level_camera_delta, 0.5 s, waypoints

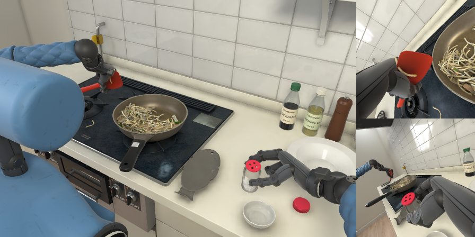R 189 528 553, -88 47 12, 5 -16 99, 35, tips 16 18 124, 26 70 125, 6 71 125, -14 43 56. L -271 521 981, -23 97 9, -36 0 -93, 0, tips 16 -45 122, 24 -51 125, 6 -47 124, -14 -43 56. Camera 1523, 0 55 83, 100 0 0

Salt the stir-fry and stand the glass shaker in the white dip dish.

R533544462479503514485t503530492i499486497m500485495r500500500 L500500500t505476488i499518492m500512492r500501501
